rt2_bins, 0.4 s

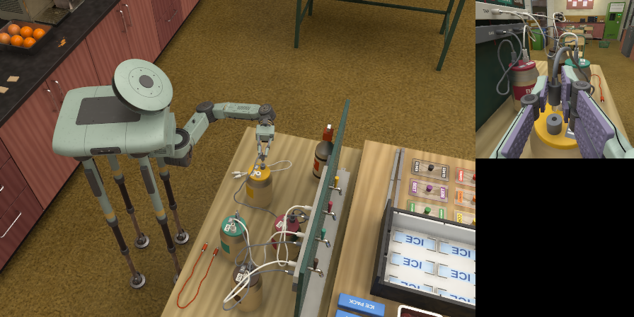R 615 -67 287, -16 -98 -7, -99 16 0, 16. Base. Camera 504 -1463 1822, 0 67 -75, 100 -4 -4

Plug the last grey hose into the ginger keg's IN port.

0 128 126 117 125 129 129 255 128 128 128
